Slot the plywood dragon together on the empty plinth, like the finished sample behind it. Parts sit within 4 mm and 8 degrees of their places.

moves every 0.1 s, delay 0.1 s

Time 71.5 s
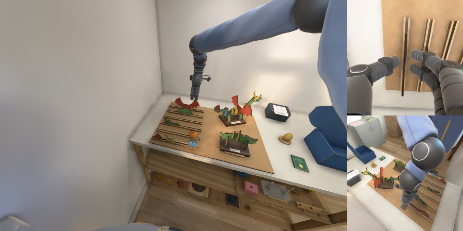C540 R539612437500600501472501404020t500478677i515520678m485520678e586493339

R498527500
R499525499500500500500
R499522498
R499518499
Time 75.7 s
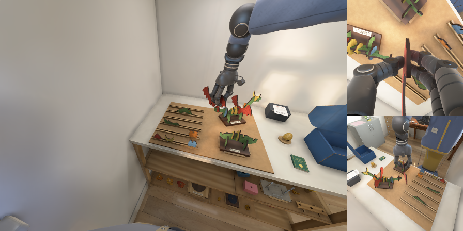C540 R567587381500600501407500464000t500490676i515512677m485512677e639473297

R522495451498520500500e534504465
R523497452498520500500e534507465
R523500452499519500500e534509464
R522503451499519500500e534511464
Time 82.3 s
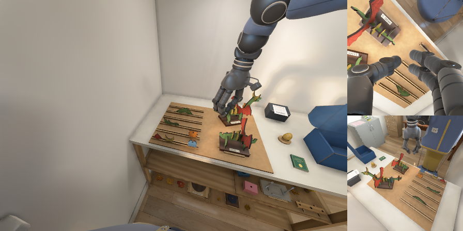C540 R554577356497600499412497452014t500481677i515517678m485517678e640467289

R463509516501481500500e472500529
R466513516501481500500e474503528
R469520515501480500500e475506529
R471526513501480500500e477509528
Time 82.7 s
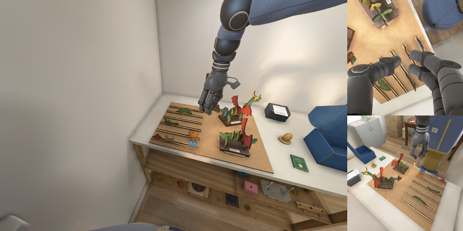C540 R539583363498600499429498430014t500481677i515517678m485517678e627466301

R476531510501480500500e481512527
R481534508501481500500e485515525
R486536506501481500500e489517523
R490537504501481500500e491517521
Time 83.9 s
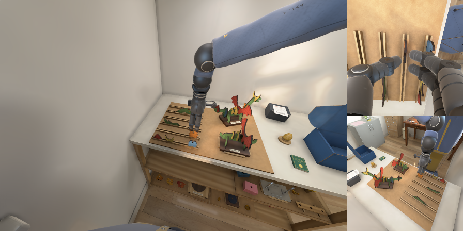C540 R530613368499600499472499404014t500481677i515517678m485517678e616478319

R499499499t500497500i500503500m500503500
R499504499
R499511499
R498518499501500500500
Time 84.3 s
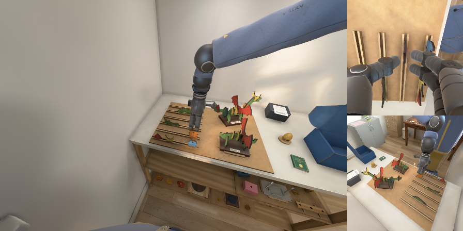C540 R530616368499600499472499404019t500478677i515520678m485520678e616480320

R498521499
R499521499e499513510
R499517500
R498513499
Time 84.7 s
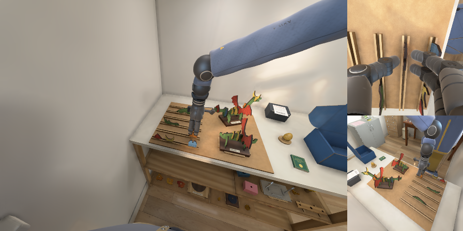C540 R530624368499600500472500404020t500478677i515520678m485520678e615485323

R499509499
hold
R499500500
R499499499
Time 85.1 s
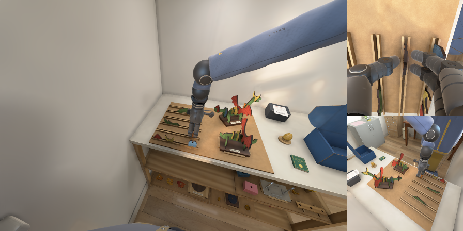C540 R530627367499600500472500404020t500478677i515520678m485520678e616487325

hold
Rt500504500i500496500m500496500
Rt500505500i500495500m500495500
Rt500505500i500495500m500495500
Rt500505500i500495500m500495500
Rt500505500i500495500m500495500
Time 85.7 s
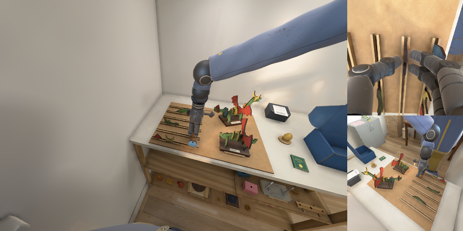C540 R530627367499600500472500404010t500483677i515515678m485515678e616487325

Rt500505500i500495500m500495500
Rt500502500i500495500m500495500
Rt500505497i500496498m500496498
Rt500517492i500488494m500488494
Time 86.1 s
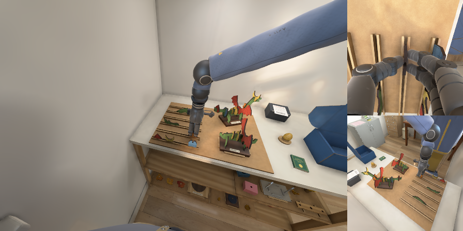C540 R530627367499600500472500404003t500486677i515511679m485511679e616487325

Rt500527485i500481490m500481490
R499497500t500529484i500479489m500479489
R499490499i500478489m500478489
R499480499500501500500
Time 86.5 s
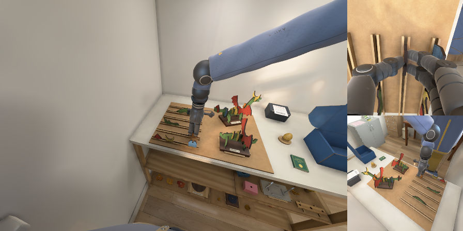C540 R530627367499600500472500404000t500489676i515510677m485510677e616487324

R499467499500505500500e503483486
R500457499500510500500e504478482
R503454498500515500500e508478479
R507456497500518499500
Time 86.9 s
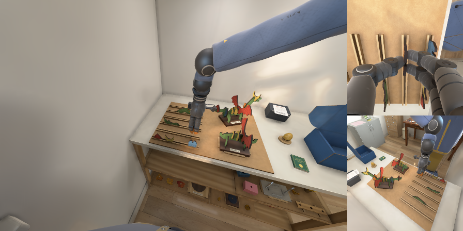C540 R530612367499600501463500407000t500489676i515510677m485510677e618477316

R513458495500519499500
R517460495500519500500
R522463493500519500500
R527467492499519500500e521489473
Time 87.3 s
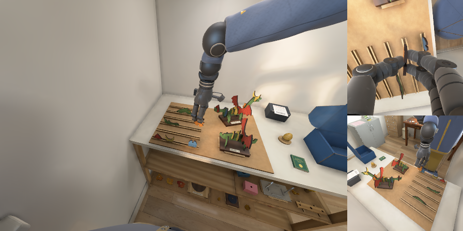C540 R536597366499600501442500419000t500489676i515510677m485510677e623472309

R531472490499519500500
R534477490500519499500
R537483489500519499500
R539487489499519499500e528501472
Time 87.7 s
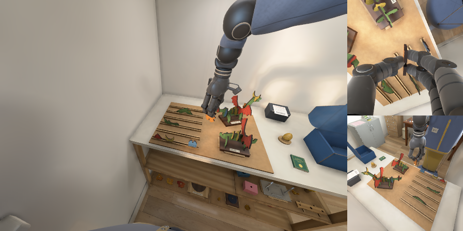C540 R550585362499600502420500440000t500489676i515510677m485510677e637469294

R540491488499519500500e528503472
R540494488499519499500e528506473
R541498488500519499500e528510475
R540503488500519499500e528512476
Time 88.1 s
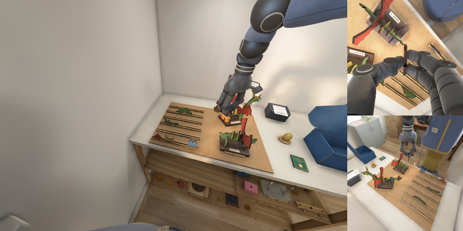C540 R566582358499600501408499462000t500489676i515510677m485510677e646470285

R540505488500519499500e528513476
R540508489499519499500e526515478
R539511489499519499500e526517478
R537514489500519499500e525519479
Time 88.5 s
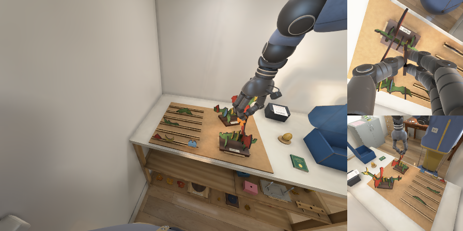C540 R585585353499600501400499492000t500489676i515510677m485510677e660477272

R536518489500519499500e524520481
R533521490500518499500e523521484
R526523493500516500500e519521489
R518524495500513500500
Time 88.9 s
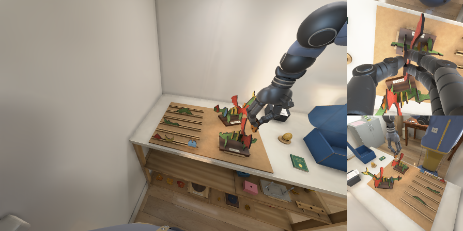C540 R600593349500600501402499519000t500489676i515510677m485510677e669485266

R509521497500507499500
R502516498500503499500
R499508499
hold
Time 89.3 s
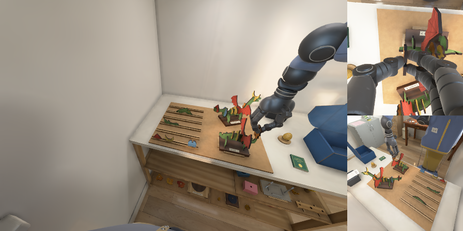C540 R604602348500600501404500528000t500489676i515510677m485510677e671489266

hold
hold
hold
R498498500
hold
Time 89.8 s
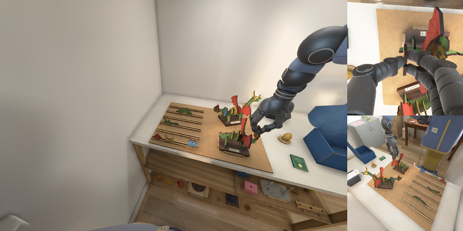C540 R604602348500600501404500528000t500489676i515510677m485510677e671489266

hold
hold
R499500499
R499502499501499502500
R500504499501499503500
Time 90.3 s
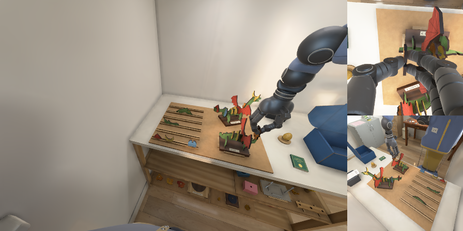C540 R604602348500600501404499528000t500489676i515510677m485510677e671489266

R500505499
R499505500
R498505500
R498504499
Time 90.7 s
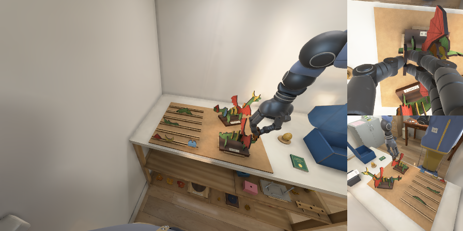C540 R604605349497600502404497527000t500489676i515510677m485510677e673492265

R498504499
R498504499e501502500
R499505499
R499504499
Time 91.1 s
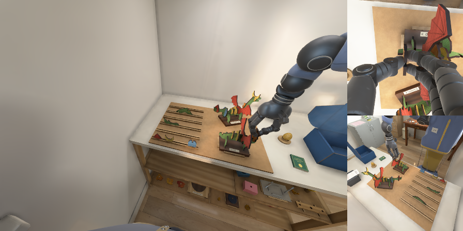C540 R604607348497600502404497527000t500489676i515510677m485510677e673493266

R499505499
R499504500
R499504500
R498504499
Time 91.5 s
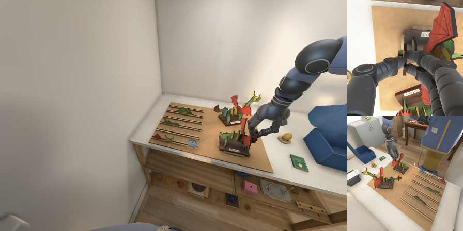C540 R604610349497600502404497527000t500489676i515510677m485510677e674494266

R498505499
R499505499
hold
hold
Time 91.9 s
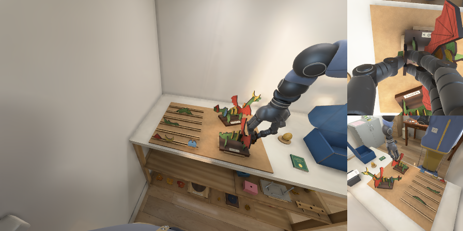C540 R605612348497600502404497527000t500489676i515510677m485510677e674495267

hold
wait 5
Rt500519490i500484493m500484493
Rt500506497i500495498m500495498
Rt500499500i500501500m500501500
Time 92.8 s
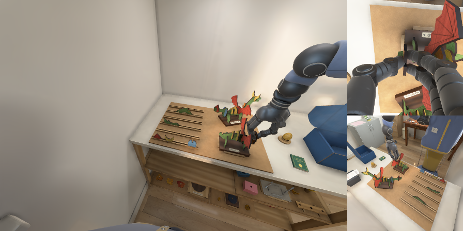C540 R604612348497600502404497527000t500488676i515510677m485511677e674495267

Rt500498500i500502500m500502500
Rt500497500i500503500m500503500
Rt500497500i500504500m500504500
Rt500497500
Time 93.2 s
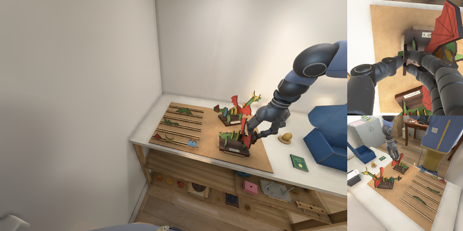C540 R605612348497600502404497527006t500485676i515513678m485513678e674495267

Ri500503500m500503500
Rt500498500
hold
Ri500501500m500501500
Rt500499500
hold
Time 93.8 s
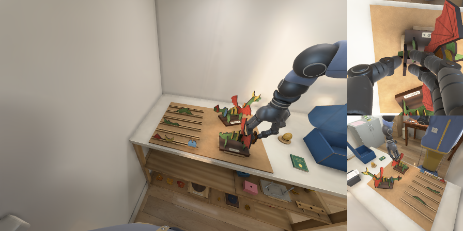C540 R604612348497600502404497527014t500481676i515517678m485517678e674495267

hold
R499490500
R498479500
R495468499500495500500
R491463499500489500500e493483493
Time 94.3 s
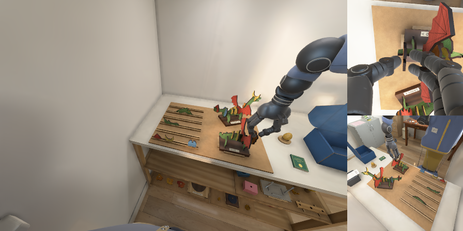C540 R604607348497600502404497527014t500481676i515517678m485517678e674494266

R482464500500485500500e489479499
R473469500500482500500e485480507
R467477501499481500500e484483513
R464482501500481500500e482485516
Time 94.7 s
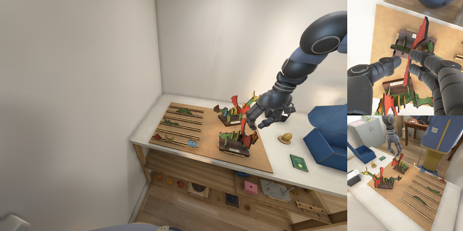C540 R595592349497600501400497501014t500481676i515517678m485517678e667483267

R462487501500482500500e482486517
R460490500500481500500
R459494500500481500500
R459496501500481500500
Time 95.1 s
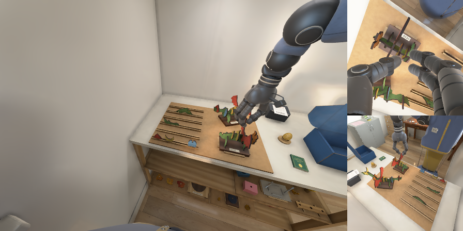C540 R579589349497600500404498474014t500481676i515517678m485517678e658477276

R460498501500481500500e479492522
R460500501500481501500e478492522
R460502500500481501500e479494523
R460504500500482501500e478496524
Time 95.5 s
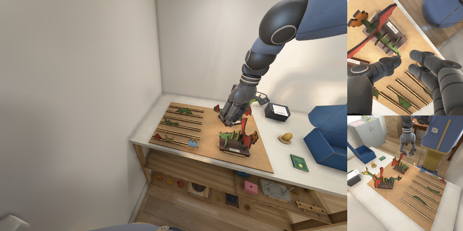C540 R562589349498600499415498448014t500481676i515517678m485517678e648473285

R460507500500482500500
R460508501500481500500
R461510501500481500500
R462513501501481501500e476502525
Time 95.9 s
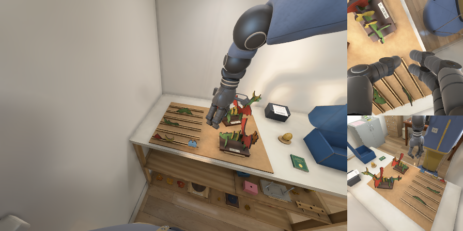C540 R546593350499600498431498427014t500481676i515517678m485517678e637471297

R463516500501481501500e476503525
R466519500500481501500e476506526
R469523500500481500500
R473526501501482500500
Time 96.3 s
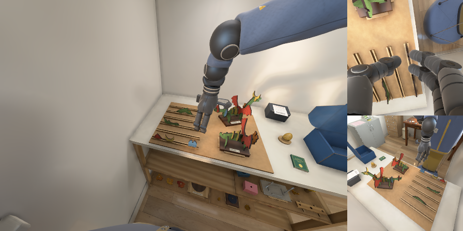C540 R532601350499600498454498411014t500481676i515517678m485517678e625472308

R479527500501485501500
R487525500500488501500
R494522499500492500500
R497516499e497509509
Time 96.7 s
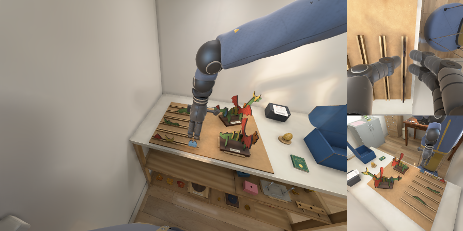C540 R527612350499600498471498404014t500481676i515517678m485517678e619478316

R498508499501499500500e500505504
Re502502500
R499499499
hold
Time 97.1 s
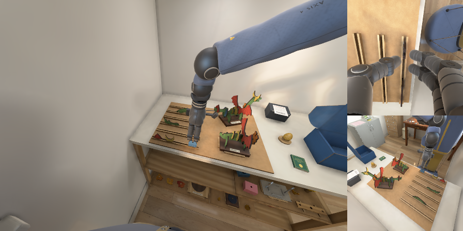C540 R526614350499600499472499404014t500481676i515517678m485517678e619478317

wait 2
R499505500t500497500i500503500m500503500
R499511500500499500500
R499518500
R499521500
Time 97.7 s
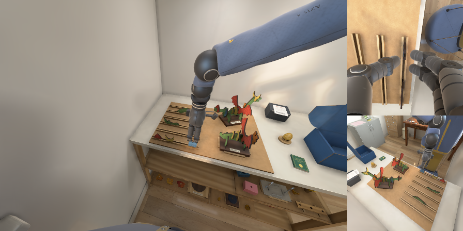C540 R526617351499600499473498404019t500479676i515520678m485520678e619481320

R499521499e497514511
R499517499e498510508
R499513498
R498509499
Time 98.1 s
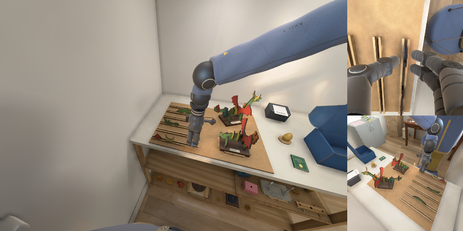C540 R527625350499600498473498404020t500478676i515520678m485520678e618485322

hold
hold
R499499499
hold
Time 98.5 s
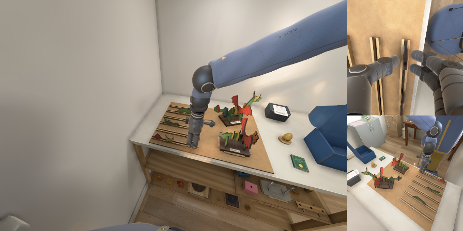C540 R526628350499600499473499404020t500478676i515520678m485520678e617487324

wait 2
Rt500504500i500496500m500496500
hold
Rt500504500i500496500m500496500
Rt500504500i500495500m500496500
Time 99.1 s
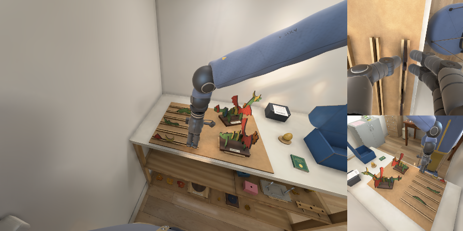C540 R526628350499600499473498404013t500481676i515517678m485517678e618487324

Rt500504500m500496500
Rt500504500i500495500m500496500
Rt500504500i500495500m500495500
Rt500504500i500495500
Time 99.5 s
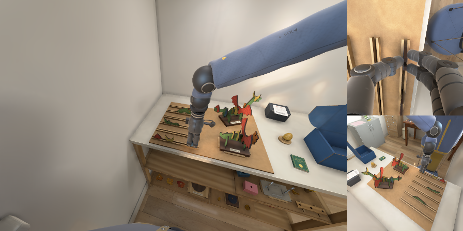C540 R526628350499600499473499404004t500486676i515512678m485513678e618487324

Rt500504498i500497498m500497498
Rt500515492i500489494m500489494
Rt500525486i500481490m500481490
Rt500527485i500478490m500479490
